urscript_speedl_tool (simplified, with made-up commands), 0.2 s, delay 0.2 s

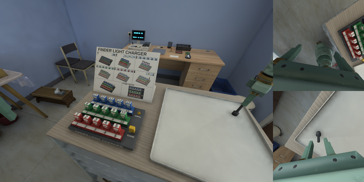R 544 363 370, -1 100 1, -80 0 -60, 35. L -408 237 160, 0 100 0, 90 0 45, 110. Base. Head -7 39. Camera 468, 0 62 78, 100 0 0

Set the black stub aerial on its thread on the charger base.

right: speedl(in_tool([-0.002, 0.000, 0.114, 0.00, 0.00, 0.00]), a=5)
right: rq_move(174)
left: speedl(in_tool([0.000, 0.000, 0.000, 0.00, 0.00, 0.00]), a=5)
left: rq_move(0)
set_base([0.000, 0.000, 0.00])
set_head([0.00, 0.00])
